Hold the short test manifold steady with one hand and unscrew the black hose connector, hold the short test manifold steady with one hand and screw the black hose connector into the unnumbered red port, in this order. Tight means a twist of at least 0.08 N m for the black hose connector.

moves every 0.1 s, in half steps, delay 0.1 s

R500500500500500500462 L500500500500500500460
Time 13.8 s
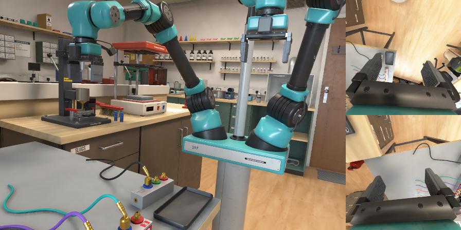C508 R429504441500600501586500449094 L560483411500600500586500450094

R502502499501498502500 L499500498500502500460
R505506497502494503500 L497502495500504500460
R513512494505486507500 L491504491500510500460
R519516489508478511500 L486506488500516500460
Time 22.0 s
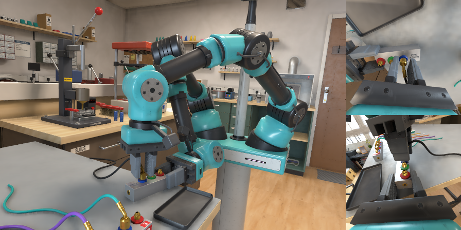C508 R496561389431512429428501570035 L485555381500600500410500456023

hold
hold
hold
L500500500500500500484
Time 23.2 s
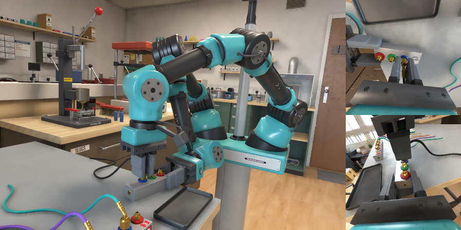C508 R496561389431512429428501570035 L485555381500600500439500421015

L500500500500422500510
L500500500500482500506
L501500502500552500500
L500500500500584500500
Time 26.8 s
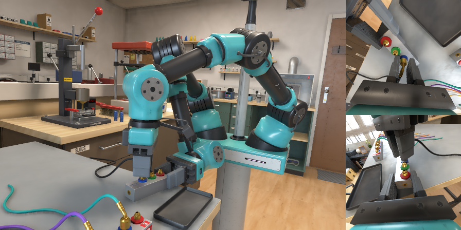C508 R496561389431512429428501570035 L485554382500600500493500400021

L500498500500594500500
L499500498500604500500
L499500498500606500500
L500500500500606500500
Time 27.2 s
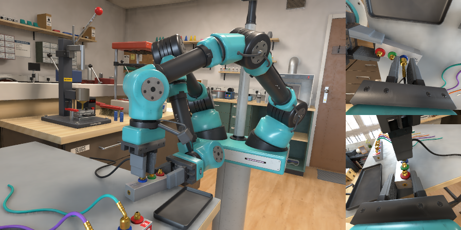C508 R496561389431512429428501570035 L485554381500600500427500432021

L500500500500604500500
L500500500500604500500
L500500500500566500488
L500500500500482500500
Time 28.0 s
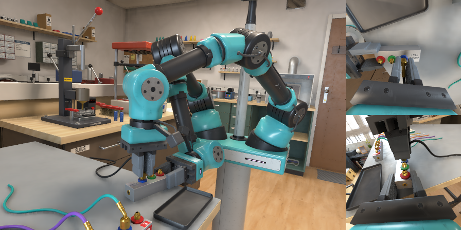C508 R496561389431512429429501570035 L485554381500600500428500431014

L500500500500394500500
L501500502500394500500
L501500502500412500510
L500500500500484500506
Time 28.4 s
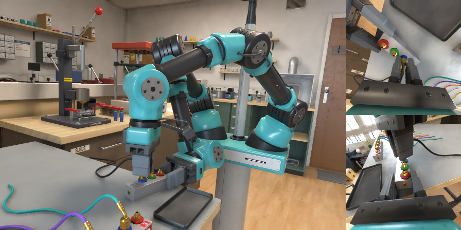C508 R496561389431512429429501570035 L485554381500600500489500401015

L500500500500562500500
L500500500500598500500
L500500500500606500500
L500500500500606500500
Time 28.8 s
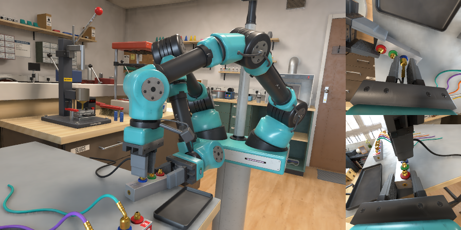C508 R496561389431512429428501570035 L485554381500600500439500421020

L500500500500606500500
L500500500499606498500
L500500500499604498488
L500500500500550500500
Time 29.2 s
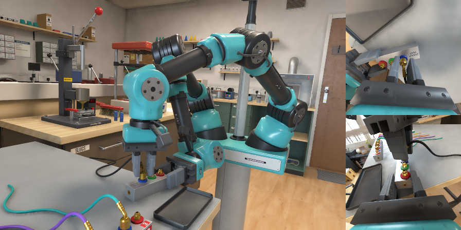C508 R496561389431512429428501570035 L485554382500600500401500489019

L500500500501462502500
L500500500500410500500
L500500500500396500500
L500500500500396500500
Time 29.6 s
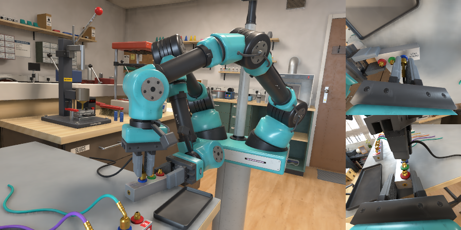C508 R496561389431512429428501570035 L485554381500600500418500443014

L500500500500396500500
L500500500500396500500
L500500500501396502500
L500500500501408502500
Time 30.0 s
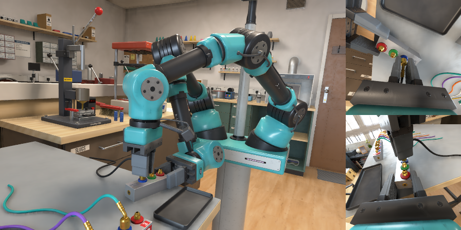C508 R496561389431512429428501570035 L485554381500600500483500401014

L501500502500448500500
L501500502500484500500
hold
hold
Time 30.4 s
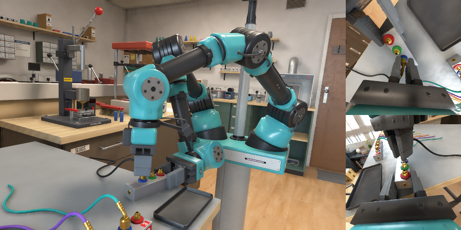C508 R496561390431512429429501570035 L485554381500600500507500400014

L500500500502546499510
L500500500502590499506
L500500500500604500500
L500500500498604501500
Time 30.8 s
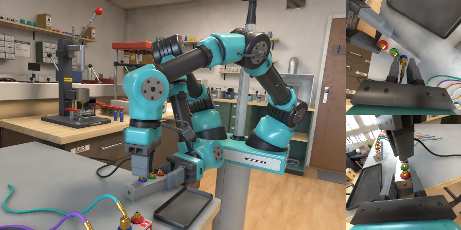C508 R496561389431512429428501570035 L485554381500600500456500410020

L500500500498606501500
L502500499499604498500
L500500500499604498500
L500500500500604500488
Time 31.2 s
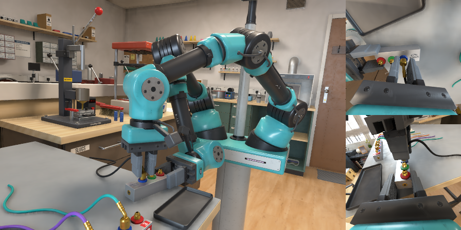C508 R496561389431512429428501570035 L485554381500600500405500469020

L500500500500550500500
L500500500500464500500
L500500500500410500500
L500500500500396500500
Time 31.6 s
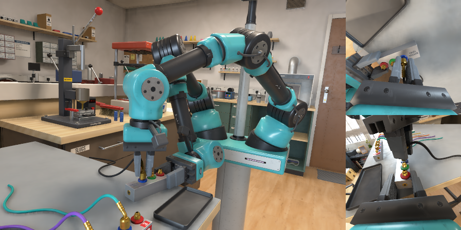C508 R496561389431512429428501570035 L485554381500600500408500460015

L500500500500396500500
L500500500500396500500
L500500500501396502500
L500500500501394502500
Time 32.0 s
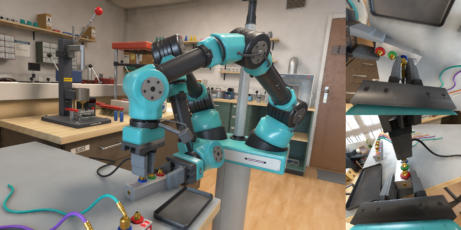C508 R496561389431512429428501570035 L485554381500600500464500407015

L500500500500420500510
L500500500500500500506
L500500500500574500500
L500500500500602500500
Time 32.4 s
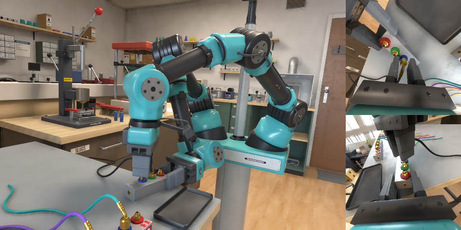C508 R496561389431512429428501570035 L485554381500600500470500405021

L500500500499604498500
L500500500499604498500
L500500500500606500500
L500500500500606500500
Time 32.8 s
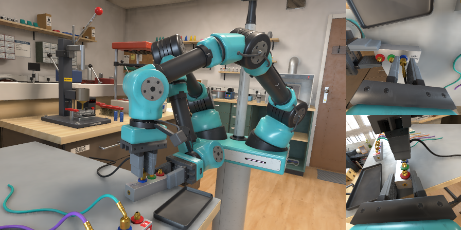C508 R496561389431512429428501570035 L485554381500600500411500454021

L500500500500600500488
L500500500500532500500
L500500500500448500500
L500500500500406500500
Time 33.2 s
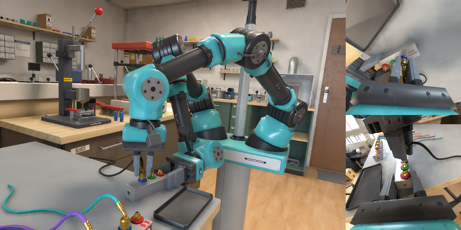C508 R496561389431512429428501570035 L485554381500600500403500475014

L500500500500396500500
L500500500500396500500
L500500500500396500500
L500500500501394502500
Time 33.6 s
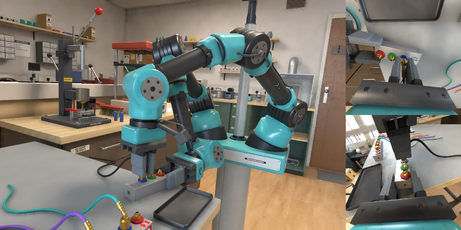C508 R496561389431512429428501570035 L485554381500600500441500419014

L500500500501394502500
L500500500500434500510
L500500500500518500507
L500500500500582500500
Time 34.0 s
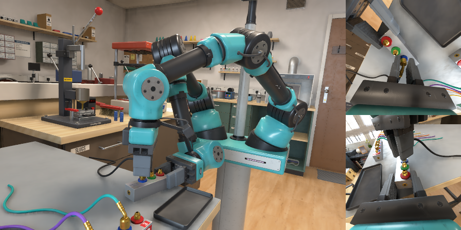C508 R496561389431512429428501570035 L485554381500600500485500401021

L500500500500604500500
L500500500499606498500
L500500500499606498500
L500500500500604500500
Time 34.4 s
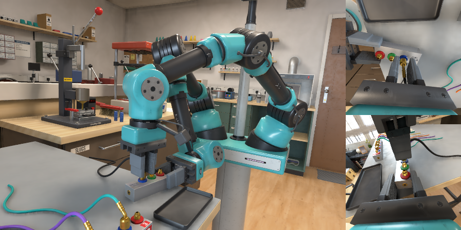C508 R496561389431512429428501570035 L485554381500600500419500441021

L500500500500604500500
L500500500500590500487
L500500500500516500500
L500500500500438500500
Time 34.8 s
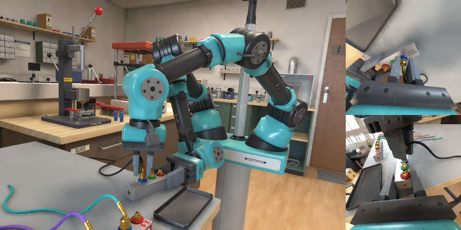C508 R496561389431512429428501570035 L485554381500600500401500488015

L500500500500402500500
L500500500500396500500
L500500500500396500500
L500500500500394500500
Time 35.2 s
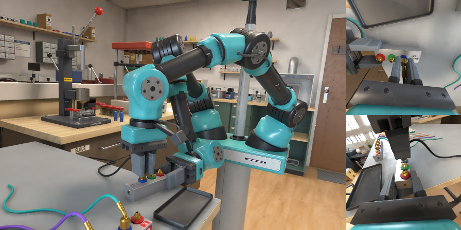C508 R496561389431512429428501570035 L485554381500600500436500423014

L500500500501394502500
L500500500501396502510
L500500500500452500506
L500500500500534500500
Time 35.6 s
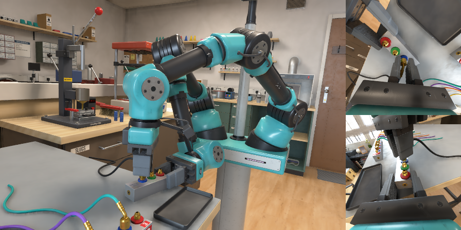C508 R496561389431512429428501570035 L485554381500600500495500400020

L500500500500588500500
L500500500499604498500
L500500500499606498500
L500500500500604500500
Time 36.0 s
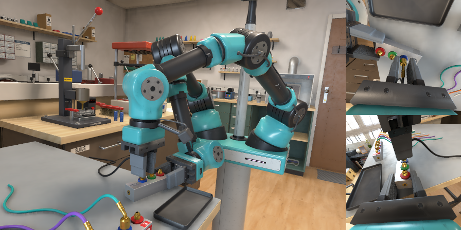C508 R496561389431512429428501570035 L485554381500600500429500429020

L500500500500604500500
L500500500500606500500
L500500500500578500488
L500500500500498500500
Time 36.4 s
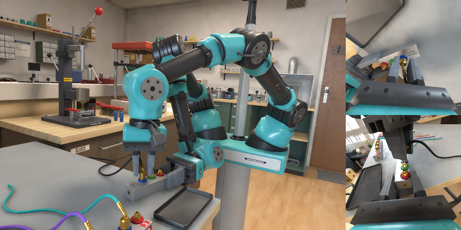C508 R496561389431512429428501570035 L485554381500600500400500493020

L500500500500428500500
L500500500500400500500
L500500500500394500500
L500500500500394500500
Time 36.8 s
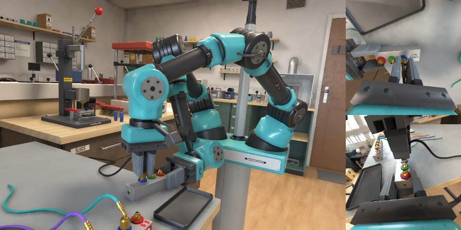C508 R496561389431512429429501570035 L485554381500600500425500434015

L500500500501396502500
L500500500501396502500
L500500500500400500510
L500500500500466500506
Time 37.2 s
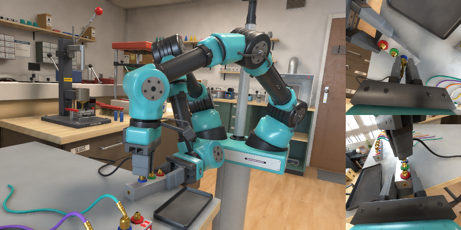C508 R496561389431512429429501570035 L485554381500600500494500400019

L500502500500552500500
L500500500500594500500
L500500500499604498500
L500500500499604498500
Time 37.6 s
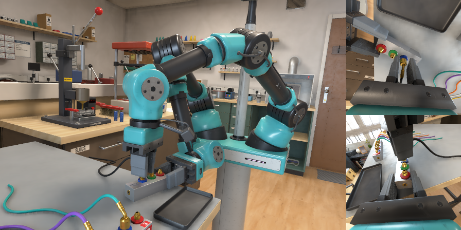C508 R496561389431512429429501570035 L485554381500600500442500419021

L500500500500606500500
L500500500500606500500
L500500500500604500500
L500500500500564500488
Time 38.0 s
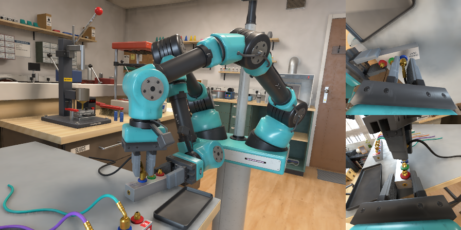C508 R496561389431512429429501570035 L485554381500600500401500485021

L500500500500482500500
L500500500500418500500
L500500500500396500500
L500500500500394500500
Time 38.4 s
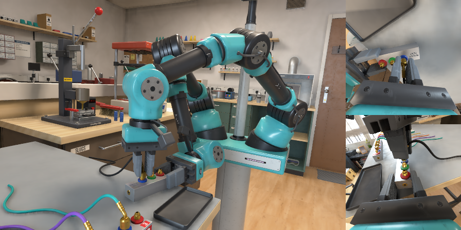C508 R496561389431512429429501570035 L485554381500600500416500446015

L500500500500394500500
L500500500500394500500
L500500500501396502500
L500500500501402502500
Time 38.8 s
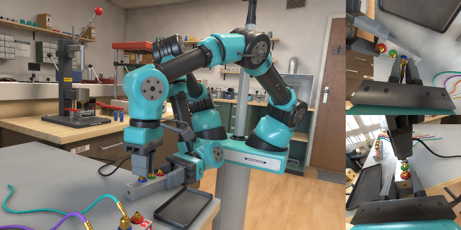C508 R496561389431512429429501570035 L485554381500600500480500402015

L500500500500440500500
L500500500500480500500
hold
L500500500500500500500
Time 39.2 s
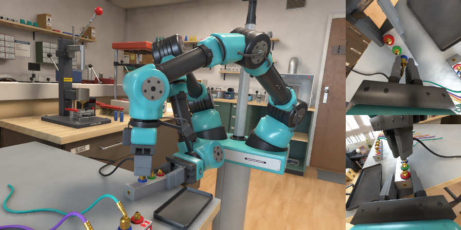C508 R496561389431512429429501570035 L485554381500600500507500400015

L500500500500508500510
L500500500500544500506
L500500500500584500500
L500502500500602500500
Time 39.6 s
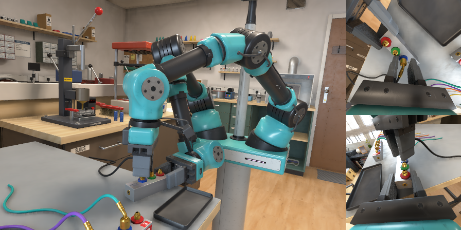C508 R496561389431512429429501570035 L485554381500600500474500403021

L500502500499604498500
L500500500497604500500
L500500500500604500500
L500500500500604500500
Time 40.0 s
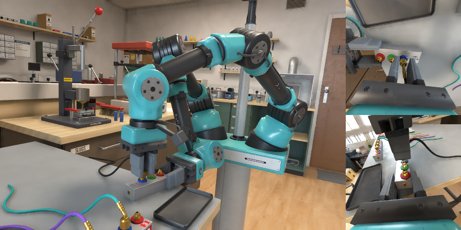C508 R496561389431512429429501570035 L485554381500600500413500451021

L500500500500604500488
L500498500500550500500
L500500500500464500500
L500500500500410500500
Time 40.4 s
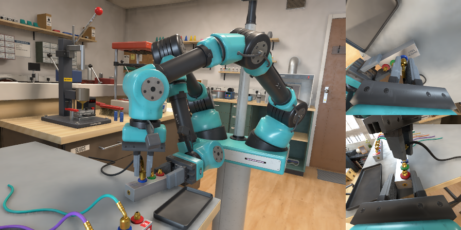C508 R496561389431512429428501570035 L485554381500600500402500479015

L500500500500396500500
L500500500500396500500
L500500500500396500500
L500500500501394502500
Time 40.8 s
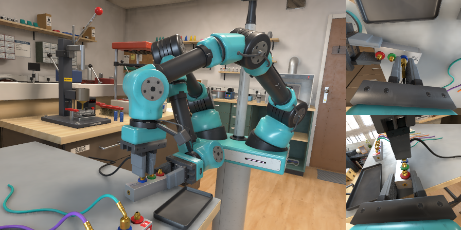C508 R496561389431512429428501570035 L485554381500600500447500415015

L500500500501396502500
L500500500500422500510
L500500500500500500506
L500500500500572500500
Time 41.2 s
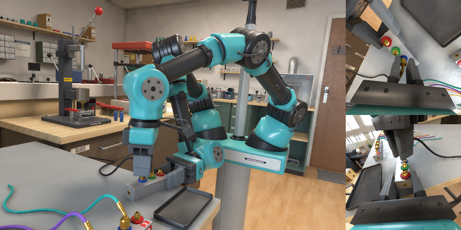C508 R496561389431512429428501570035 L485554381500600500488500401022

L500500500500602500500
L500500500500606500500
L500500500499604498500
L500500500499604498500
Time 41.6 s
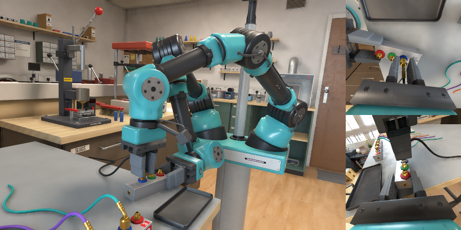C508 R496561389431512429428501570035 L485554381500600500422500438021

L500500500500606500500
L500500500500600500488
L500500500500532500500
L500500500500448500500
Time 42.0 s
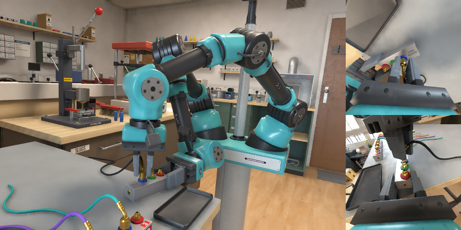C508 R496561389431512429429501570035 L485554381500600500400500491015

L500500500500404500500
L500500500500396500500
L500500500500394500500
L500500500500394500500
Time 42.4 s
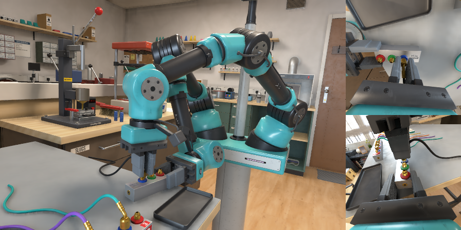C508 R496561389431512429428501570035 L485554381500600500434500425015

L500500500501396502500
L500500500501396502500
L500500500500436500510
L500500500500518500506
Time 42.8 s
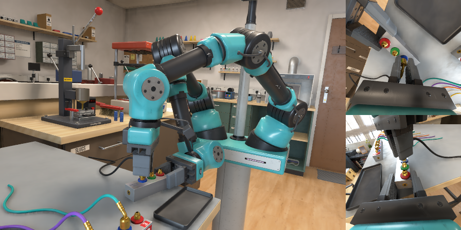C508 R496561389431512429428501570035 L485554381500600500495500400020

L500500500500582500500
L500500500500602500500
L500500500500604500500
L500502500499604498500
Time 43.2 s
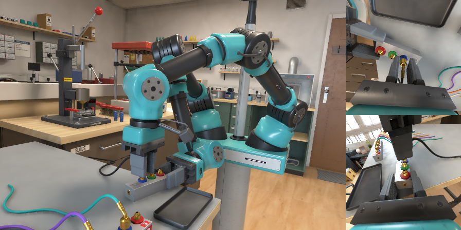C508 R496561389431512429428501570035 L485554381500600500433500426021

L500502500499606498500
L500500500500606500500
L500500500500590500488
L500500500500516500500
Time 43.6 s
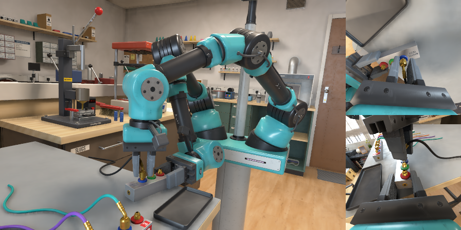C508 R496561389431512429429501570035 L485554381500600500400500493017

L500500500500436500500
L500500500500402500500
L500500500500394500500
L500500500501396502500
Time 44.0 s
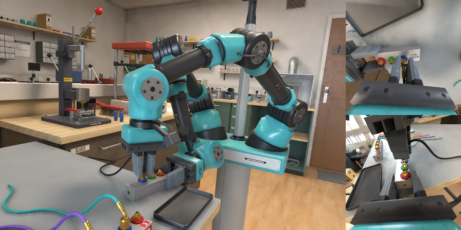C508 R496561389431512429429501570035 L485554381500600500423500436015

L500500500501396502500
L500500500500394500500
L500500500500396500510
L500500500500450500506
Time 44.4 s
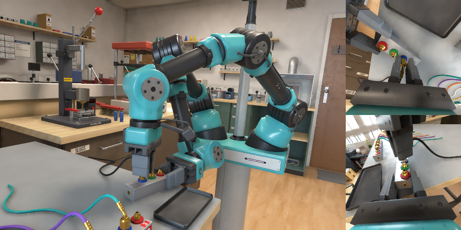C508 R496561389431512429429501570035 L485554381500600500492500400020

L500500500500538500500
L500500500500590500500
L500500500500604500500
L500500500500604500500
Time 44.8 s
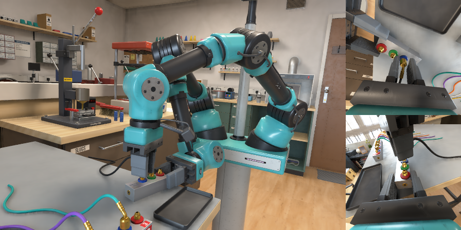C508 R496561389431512429429501570035 L485554381500600500445500417021

L500500500499604498500
L500500500499606498500
L500500500500604500500
L500500500500576500487
